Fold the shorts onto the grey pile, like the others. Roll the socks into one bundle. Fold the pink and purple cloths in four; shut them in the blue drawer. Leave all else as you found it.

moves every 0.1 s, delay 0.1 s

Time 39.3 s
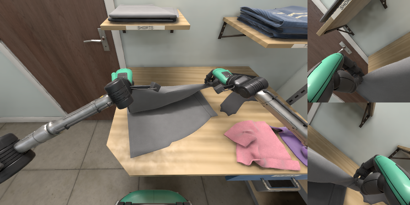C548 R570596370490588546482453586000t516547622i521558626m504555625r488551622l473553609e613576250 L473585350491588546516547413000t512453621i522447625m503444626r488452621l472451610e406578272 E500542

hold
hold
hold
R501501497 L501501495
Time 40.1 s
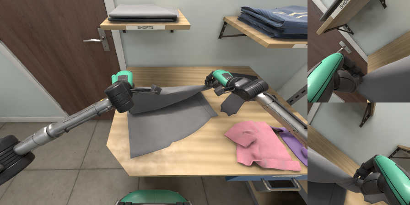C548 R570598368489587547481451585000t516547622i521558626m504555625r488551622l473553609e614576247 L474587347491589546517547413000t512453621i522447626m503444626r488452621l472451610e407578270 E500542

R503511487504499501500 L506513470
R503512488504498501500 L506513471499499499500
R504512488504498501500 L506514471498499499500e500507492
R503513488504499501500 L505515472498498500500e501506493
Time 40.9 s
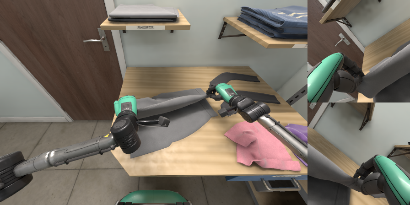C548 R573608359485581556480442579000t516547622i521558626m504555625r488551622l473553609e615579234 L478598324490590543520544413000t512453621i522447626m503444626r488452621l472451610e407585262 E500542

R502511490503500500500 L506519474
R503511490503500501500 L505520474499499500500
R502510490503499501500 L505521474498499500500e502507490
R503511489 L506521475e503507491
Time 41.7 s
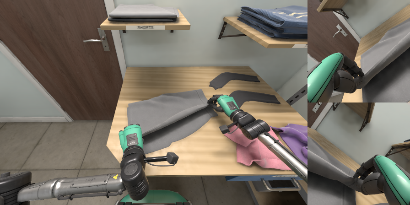C548 R575617350483577562480436574000t516547622i521558626m504555625r488551622l473553609e612582223 L483614303490591540524541412000t512453621i522446626m503444626r488452621l472451610e410593252 E500542

R501506494 L502509488e502507484
L501504495
hold
L499500500
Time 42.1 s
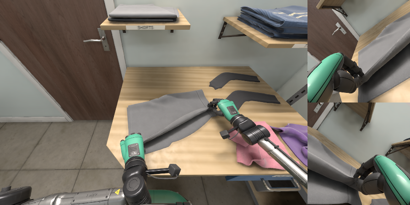C548 R575620348483576562480435574000t516547622i521558626m504555625r488551622l473553609e611583221 L484619298490591539524541412000t512453621i522446626m503444626r488452621l472451610e411596245 E500542

hold
hold
hold
R501501498501500500500 L500501498e501502496
R501503496502499500500 L501503496501500501500e502504491
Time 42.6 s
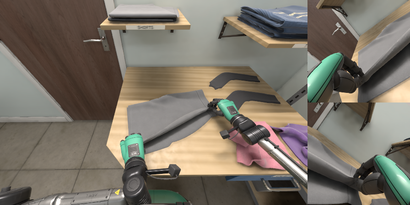C548 R575620348483576562480435574000t516547622i521558626m504555625r488551622l473553609e611583221 L484619298490591539524541412000t512453621i522446626m503444626r488452621l472451610e411596245 E500542

R501506494504499501500 L502506494502500501500e503505488
R501507492506499502500 L503508492503500501500e503505486
R501509490507499502500 L503509490504500501500e503505486
R501508491507498501500 L503509489504500501500e503504486
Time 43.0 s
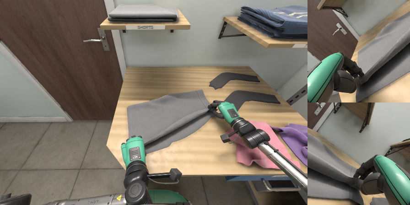C548 R576622346481573566480432570000t516547622i521558626m504555625r488551622l473553609e610584219 L485621296489590541523543413000t512453621i522446626m503444626r488452621l472451610e412598241 E500542

R501507493505498501500 L503507491e503504487
R501504495504499501500 L502505495502500500500e502503489
R500502497502500501500 Le501502493
L500500499
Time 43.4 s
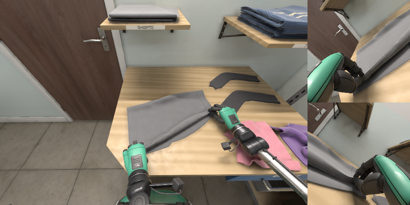C548 R576624343478567571480426564000t516547622i521558626m504555625r488551622l473553609e609585216 L486624293488589545523547415000t512453621i522446626m503444626r488452621l472451610e413599236 E500542

hold
R500500500
hold
R500499499t503521489i498482493m501493497 L499499499t506478489i498517492m501511494r500499501l500499500
R500497498t501509496i499489496m501497498r500503500l500503500 L499498498t504491496i499508496m501505496r500495501l500495500
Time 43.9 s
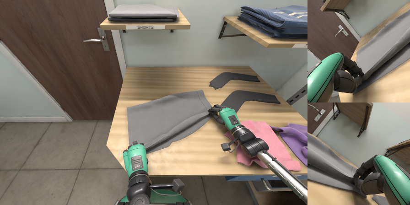C548 R576624343478567571480426564000t516547622i521558626m504555625r488551622l473553609e608585216 L486624292488588546523547415000t512453621i522446626m503444626r488452621l472451610e414600235 E500542

R501496498t500491502i500499499m500504500r500508500l500508500 L500497498t503507502i499498499m501499499r500489501l499488501
R501496498t499484503i500504500m500508501r500510500 L501497498t503516503i499492500m501494499r500486500l500489500e502501495
R501495498i500502500m500505501l500507500 L501496498t503514503i499495500m501497499r500493499e502502493
R501495497t499485501i500508500m500508500r500509500l500509500 L500496498t501515502i500491500m500492500r500492499l501494499
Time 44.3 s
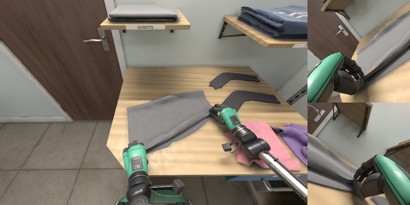C548 R576623342478567571480426564008t515536624i521560626m504561625r488560621l473560609e609584215 L486623292488588545523547415007t515463624i521441625m504441625r488440622l472440610e414600234 E500542

R500495497t500495500i500503500m500503500r500504500l500505500 L500496497t500505501i500496500m500497500r500497500l501495500
R500496497t500493500i500508500m500507500r500507500l500508500 L500496498t500507500i500492500m500492500r500492500l501491500e502501494
R501496498t500499500i500503500m500502500r500502500l500503500 L500497498t500502500i500497500m500497500r500496500l500495500e502501492
R501496498t500494500i500507500m500507500r500507500l500507500 L500497498t500507500i500493500m500492500r500492500l500492500
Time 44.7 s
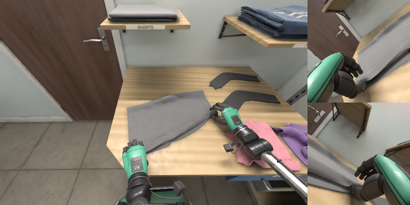C548 R576621341478567571480426564025t515526624i521567626m504567625r488567622l473569609e609583213 L486622291488588545523547415025t515473625i521433625m504433625r488433621l473432609e414600232 E500542

R500496497l500505500 L501496497m500495500
R500496497 L501496498
R500496498
L500499499
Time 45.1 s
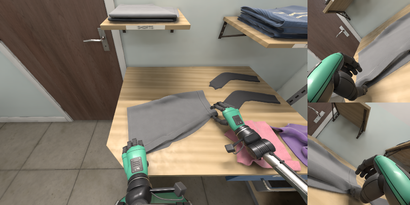C548 R577619340478567571480426564035t515522624i521572626m504573625r488573622l473575609e610582212 L487620290488588546523547415036t515479625i521428625m504428625r487427622l473426609e415601231 E500542

R500499500 Ll500499500
hold
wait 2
R501494497499500500500 L500496506499500500500t500499500i500501500m500501500r500501500l500501500
R502487495498501499500t500498500i500502500m500501500r500502500l500502500 L500491513498500500500
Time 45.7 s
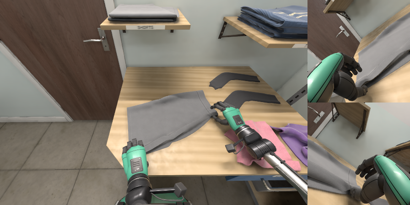C548 R577619340478567571480426564035t515522624i521572626m504573625r488573622l473575609e610582212 L487620290488588546523547415036t515479625i521428625m504428625r487427622l473425609e415601231 E500542

R503480494494503499500 L500484524496501499500
R502476494491506498500m500501500 L500480532495503499500t500501500i500498500m500498500r500498500l500498500
R501475495487508497500t500497500i500503500m500503500r500502500l500503500 L498478539494504499500t500502500e503497525
R499477497485510497500i500502500m500502500l500502500 L497479541494505499500i500498500m500498500r500498500e501495527
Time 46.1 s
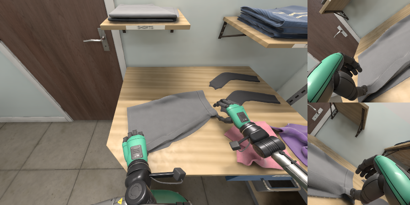C548 R578612337482572567482431570038t514520624i521574626m504574625r488575622l472576609e611579209 L487615298489590541522543412035t515478625i521428625m504428625r487428622l473425610e416601235 E500542

R499481498485510498500t501496500i500504500m500504500r500504500l500504500 L497480541494507498500t500503500i500497500m500497500r500497500l500497500
R498484498486511498500t501498500i500501500m500502500r500502500l500501500 L498482538494510499500i500498500m500498500r500498500l500498500
R497487497488512499500t500495500i500504500m500505500r500504500l500504500 L498483535494513500500t500505500i500495500m500495500r500496500l500496500
R495488497489513501500t500498500i500502500m500502500r500502500l500502500 L498484533495516500500t500502500i500498500m500498500r500498500l500499500
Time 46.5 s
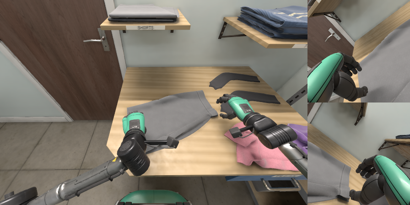C548 R578605336495586551492449586046t515516624i521577626m504578626r488578622l472580609e608584210 L486607316495594533512533406042t515482625i521425625m504424625r487424622l473422610e416598248 E500542

R493490497490513501500t500495500i500505500m500505500r500505500l500504500 L498484532495518500500t500505500i500495500m500495500r500495500l500495500
R491491497490514501500t500498500i500502500m500501500r500502500l500502500 L498485531495518501500t500502500i500498500m500499500r500498500l500498500
R490492497489514501500t500495500i500505500m500505500r500505500l500505500 L498486530496518501500t500506500i500494500m500494500r500494500l500495500e487483522
R490492498489514501500t500498500i500502500m500502500r500502500l500502500 L499487529496518500500t500502500i500498500m500498500r500498500l500499500e488482521
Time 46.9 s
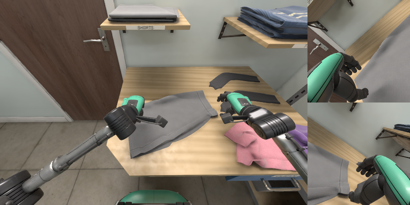C548 R575601334502592539510461592054t515512624i521582626m504582626r488582622l472584609e603591218 L485601328501597526488526404051t515486625i521420625m504420625r487420622l473418610e411592256 E500542

R489493498489513501500t500495500i500505500m500505500r500505500l500504500 L499488527495518500500t500507500i500494500m500494500r500494500l501497500
R488493497490513501500t500498500i500502500m500502500r500502500l500502500 L500489525495518500500t500502500i500498500m500498500r500498500l500498500
R489494496491514502500t500495500i500505500m500505500r500505500l501503500 L500491523496518501500t500506500i500494500m500494500r500494500l500496500
R489493496492514503500t500497500i500502500m500503500r500502500l500502500 L501492522496518501500t500503500i500497500m500497500r500497500l500496499
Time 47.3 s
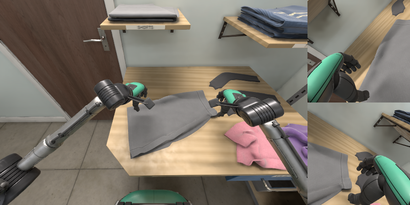C548 R571598332506597525528475592063t515508624i521586626m504586626r488587622l472589609e598595231 L485596339506598518464519409061t515491625i521415625m504415625r487415622l473414610e409585264 E500542

R489493495494514504500t500496500i500504500m500504500r500504500l500503499 L503492520497518502500t500505500i500495500m500495500r500495500l500496499
R488493495496515504500t500497500l500502499 L505493519497518502500l500497499
R488494494497515504500t500496500i500504500m500503500r500504500l500504499 L507494518498518502500t500504500i500496500m500496500r500496500l499494498
R487494494497515504500m500503500r500503500 L508494517498518501500t500504500i500497500m500497500r500497500
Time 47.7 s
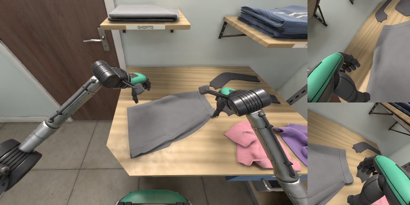C548 R567596330505599517549483586071t515504625i521590626m504590626r488591622l473590609e590598241 L487593347507599512442513420071t515496625i521410625m504410625r487409622l473409609e411580272 E500542

R487495494497515505500t500497500i500503500m500503500r500503500l500505498e483503520 L510494515498518501500i500497500m500497500r500497500l500497499
R486495494498515505500t500497500i500503500m500503500r500503500l500504499e481504519 L510494514498518502500t500504500i500497500m500496500r500496500l500497499
R487495495498514504500t500497500m500503500e468509514 L511495512498517502500r500497500
R487495495498512504500r500502500e437518505 L511497510499515502500i500498500r500498500l500498499
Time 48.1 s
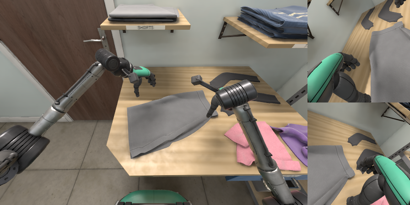C548 R562594327501599513565489576078t515500625i521594626m504594626r488594622l472596607e585599246 L490591352507599507425510434079t515500625i521406626m504406625r487406622l472405607e414576278 E500542

R489497495498510503500t500499500i500501500e431516499 L509497507499512501500
R491499495498507502500e449509498 L506499504499509501500
R496499497499504501500e476503500 L503499502
Re491500500 L502499501500502500500
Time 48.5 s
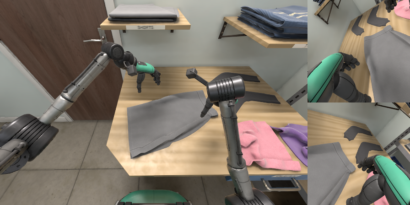C548 R557593325498599511575494566082t515498624i521595626m504595626r487596622l473595607e563605247 L494590355506600504414507449083t514502625i521404626m504404625r487404622l473405607e420573283 E500542

hold
R500500500
hold
hold
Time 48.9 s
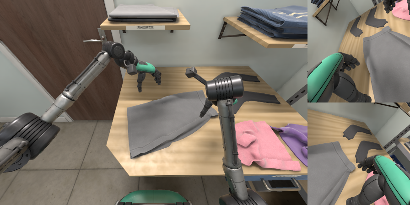C548 R557593325498599510576495565082t515498624i521596626m504595626r487596622l473595607e560605247 L494590356506600503413507450083t515502625i521404626m504404625r487404622l473405607e420572284 E500542

hold
R500503500e494504500 L500504500e500505500
R500511500e486512498 L500512500e501515501
R500521500499500500500e479522497 L500522500e502526502
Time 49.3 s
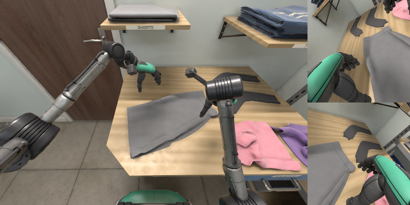C548 R557593325498599510576495565082t515498624i521596626m504596626r487596622l473595607e560605247 L494590356506600504414507450083t515502625i521404626m504404625r487404622l473405607e420573283 E500542

R500527501e478526496 L500527500499500500500e502532502
R500529501e479527495 L500529500e501533502
R500527500e481526496 L500526500e500531503
R500523499e482525499 L500523500e499530504
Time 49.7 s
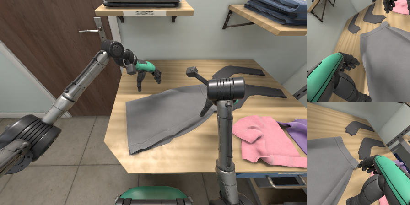C550 R557594321498600509576496565082t515498624i521596626m504596626r487596622l473595607e551605241 L494591352506600503414507450083t515502625i521404626m504404625r487404622l473405607e421575280 E500542

R500520499e482524501 L500520500e499529505
R500516500e481523504 L500516500e499527506
R499509500e479518506 L500508500501500500500e499522507
R499501500501500500500e483508504 L500500499
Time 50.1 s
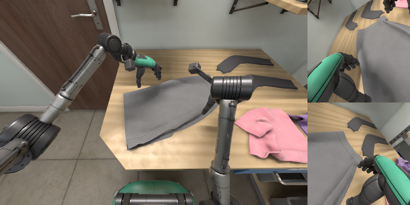C553 R557591316498600509576496565082t515498624i521596626m504596626r487596622l473595607e544604236 L494589347506600503414507450083t515502625i521404626m504404625r487404622l473405607e420575277 E500542

Re491500500
hold
hold
hold
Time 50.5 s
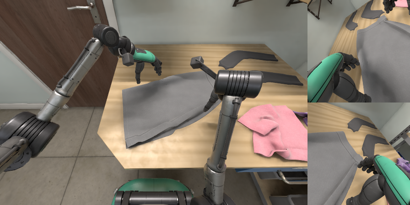C554 R557588315498599510576495565082t515498624i521596626m504596626r487596622l473595607e539602236 L494585346506600504414507450083t515502625i521404626m504404625r487404622l473405607e420575277 E500542

hold
B499505492
B496516478
B494529461
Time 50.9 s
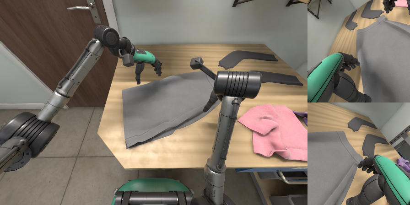C554 R557588315498599510576495565082t515498624i521596626m504596626r487596622l473595607e539602235 L494586346506600504414507450083t515502625i521404626m504404625r487404622l473405607e420575277 E500542

B492539447
B492546436
B491550429
B492550429
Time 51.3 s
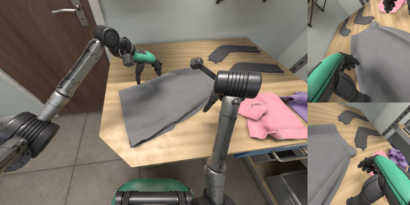C554 R557588315498599510576495565082t515498624i521596626m504596626r487596622l473595607e538602234 L494586346506600504414507450083t515502625i521404626m504404625r487404622l473405607e420575279 E500542

B492547434
B493540444
B493530457
B496518474
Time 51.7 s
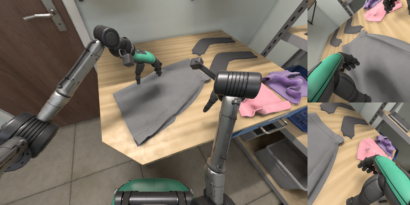C554 R557588315498599510576495565082t515498624i521596626m504596626r487596622l473595607e540602235 L494586346506600504414507450083t515502625i521404626m504404625r487404622l473405607e421575277 E500542

R503501500
hold
hold
hold
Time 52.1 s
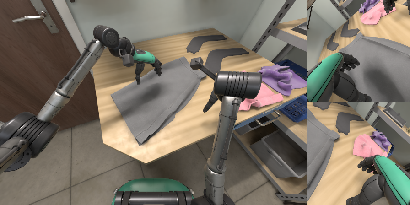C554 R557588315498599510576495565082t515498624i521596626m504596626r487596622l473595607e540602235 L494586346506600504414507450083t515502625i521404626m504404625r487404622l473405607e420575277 E500542

hold
hold
hold
hold
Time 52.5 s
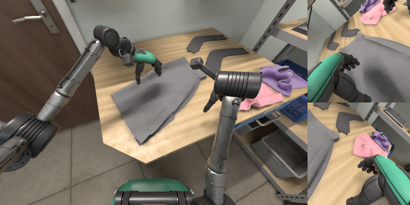C554 R557588315498599510576495565082t515498624i521596626m504596626r487596622l473595607e540602235 L494586346506600504414507450083t515502625i521404626m504404625r487404622l473405607e420575277 E500542

R494499503501497500500e508501502 L501500508
R487498508502493501500e516503505 L502500517500500501500
R478497514503488501500e523503509 L504501531500501502500
R472497519504484501500e526502513 L505502541501501503500
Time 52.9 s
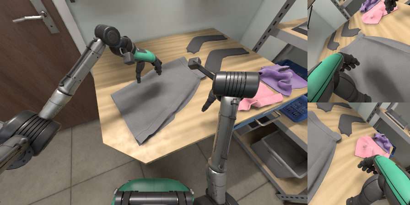C554 R555588317497599511573494568082t515498624i521596626m504596626r487596622l473595607e543603236 L495586349506600503414507450083t515502625i521404626m504404625r487404622l473405607e422574279 E500542

R467496522505482501500e527500515 L506502546501502503500
R467496521505482502500e526498516 L505502545501501503500
R473496517504485502500e524497515 L504501537501501503500
R482498511503489502500e520497512 L503501525
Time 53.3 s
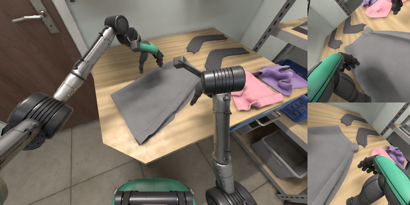C554 R542587325493598516556491582082t515498624i521596626m504596626r487596622l473595607e553603242 L496587366502600503412503452083t515502625i521404626m504404625r487404622l473405607e432565287 E500542

R491499506e512498506 L501500513
hold
hold
L500500499
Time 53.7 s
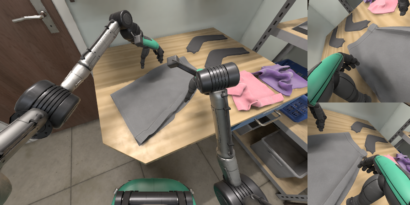C554 R537586328490598518548489587082t515498624i521596626m504596626r487596622l473595607e558602245 L497587373500600504412502453083t515502625i521404626m504404625r487404622l473405607e437560290 E500542

hold
R500499500e511498505
Re531493512
Re547488517
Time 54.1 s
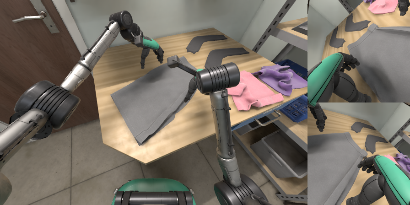C554 R537586328490598518548489587082t515498624i521596626m504596626r487596622l473595607e560602246 L497587373500600504412502452083t515502625i521404626m504404625r487404622l473405607e437560290 E500542

Re551482519
Re549478519
Re546475519
Re542471518
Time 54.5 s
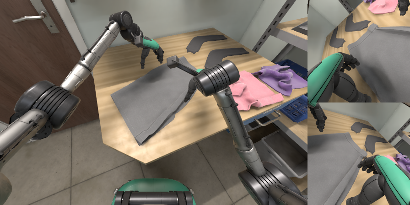C554 R537586328490598518548489587082t515498624i521596626m504596626r487596622l473595607e579596253 L497587373500600504412502452083t515502625i521404626m504404625r487404622l473405607e437560290 E500542

Re539468517
Re536465517
Re533464516
Re529462515
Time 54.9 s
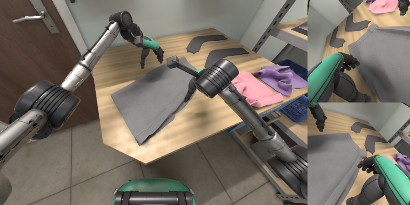C554 R537586328490598518548489587082t515498624i521596626m504596626r487596622l473595607e598580262 L497587373500600504412502452083t515502625i521404626m504404625r487404622l473405607e437560290 E500542

Re525461513
Re522460512
Re518461511
Re515461510
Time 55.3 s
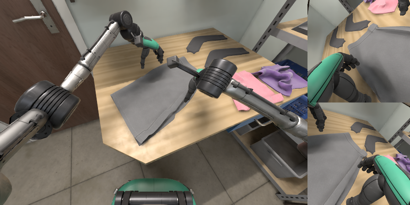C554 R537586328490598518548489587082t515498624i521596626m504596626r487596622l473595607e605568266 L497587373500600504412502452083t515502625i521404626m504404625r487404622l473405607e437560290 E500542

Re512462509
R501499500e509470506
Re504484503
hold
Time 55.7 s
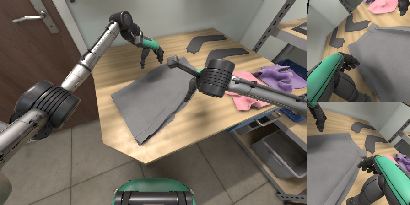C554 R537586328490598518548489587082t515498624i521596626m504596626r487596622l473595607e610553270 L497587373500600504412502452083t515502625i521404626m504404625r487404622l473405607e437560290 E500542

hold
hold
R494503500498504500500 L500502500
R487506501496508501500 L500504500
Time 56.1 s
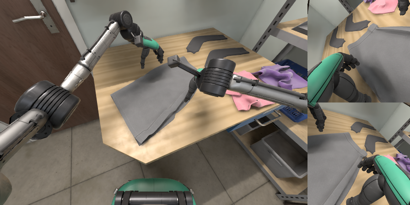C554 R536586328490598517549490586082t515498624i521596626m504596626r487596622l473595607e609553271 L497587373500600504412502452083t515502625i521404626m504404625r487404622l473405607e437560290 E500542

R483508501496511501500 L500506500
R484508501496511501500 L499506500
R484508501496511501500 L500506500
R485507501496510501500 L500505500
